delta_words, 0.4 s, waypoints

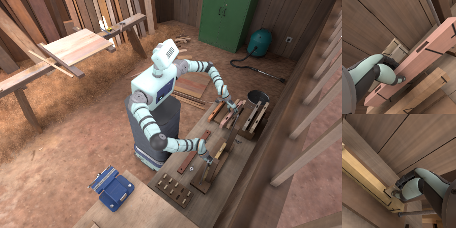R 260 1170 519, 3 100 -7, 79 -7 -61, 6, tips 12 30 104, 18 49 105, 4 49 107. L 472 1131 947, 10 99 -8, -79 13 60, 17, tips 12 -34 104, 18 -63 105, 3 -64 106. Base. Camera 1286, 0 77 64, 100 0 0

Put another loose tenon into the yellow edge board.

R right 1 down 9 tipaway 1 close 6t500506499i500497499m500497499 L up 1 tipleft 1 close 14t502485494i500508498m500506499 B500500500
